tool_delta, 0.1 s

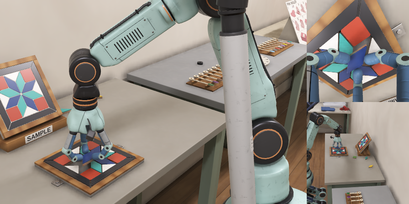R -149 557 880, 0 100 1, -97 -1 23, 27, tips 0 -23 133, 18 10 132, -17 10 133. Base. Camera 597, 2 40 91, 100 -5 0

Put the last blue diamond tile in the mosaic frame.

R510504506500501501485t500503499i499497499m501498499
